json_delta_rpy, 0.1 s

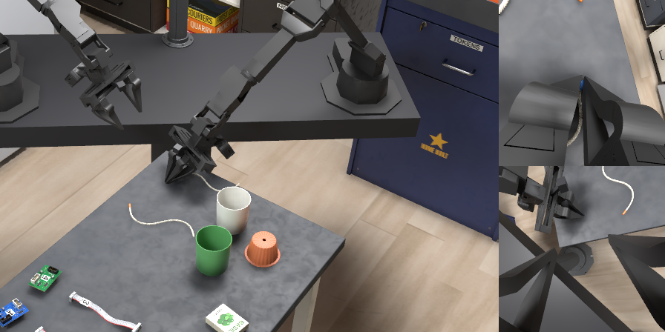R 306 -152 159, 23 45 -86, 78 -62 -11, 66. L 357 -58 12, 23 -54 -81, -91 -41 2, 3. Camera 1806 -175 1309, -74 15 -65, 14 99 8

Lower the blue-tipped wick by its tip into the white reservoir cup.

{"left": {"position": {"x": -0.1, "y": 6.3, "z": 3.7}, "rotation": {"roll": 0.3, "pitch": 0.3, "yaw": 0.1}, "grip": 0.00}}
